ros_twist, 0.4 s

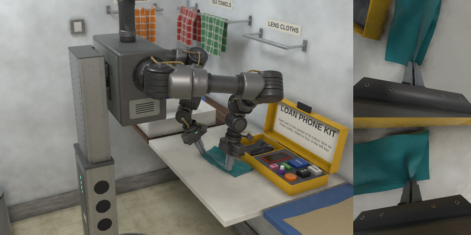R 415 -193 806, -10 -1 -99, 22 -98 -1, 2. L 386 -6 804, 40 -13 -91, -91 -20 -37, 2. Base. Camera -403 -1389 1648, 39 83 -39, 90 -43 1

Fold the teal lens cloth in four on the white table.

right_twist: {linear: {x: 0.004, y: -0.018, z: -0.002}, angular: {x: 0.01, y: 0.00, z: 0.00}}
right_gripper: {position: 0.005}
left_twist: {linear: {x: 0.000, y: 0.000, z: 0.000}, angular: {x: 0.00, y: 0.00, z: 0.00}}
left_gripper: {position: 0.005}
cmd_vel: {linear: {x: 0.000, y: 0.000}, angular: {z: 0.000}}
